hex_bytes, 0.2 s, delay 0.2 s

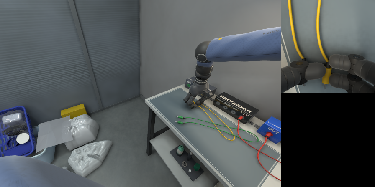R 345 518 557, 11 99 3, -95 12 -28, 4, tips 0 -15 158, 15 10 160, -15 12 160. Base. Camera 522, 0 61 79, 100 0 0

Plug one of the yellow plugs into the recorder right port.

7FF7F97C8800800800FFF800800800800800800800800800800800800
